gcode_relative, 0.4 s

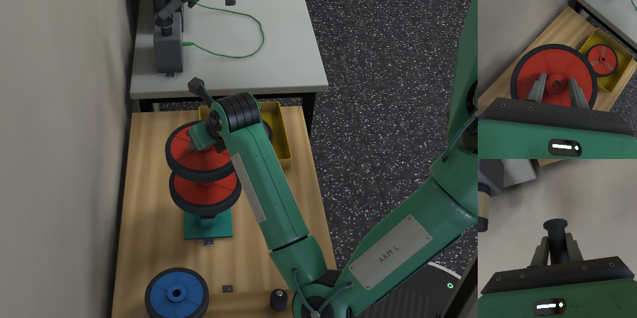R 836 -169 379, 68 25 -69, -34 94 1, 31. L 616 137 280, 48 -35 -80, -59 -81 0, 41. Camera 266 918 1125, 22 -65 -73, -94 -33 0

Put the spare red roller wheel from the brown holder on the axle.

T1 G91 G1 X0.1 Y0.1 Z0.0 A0.0 B0.0 C0.0 S0.3
T2 G91 G1 X0.1 Y-0.1 Z-19.0 A0.0 B0.0 C0.0 S36.2
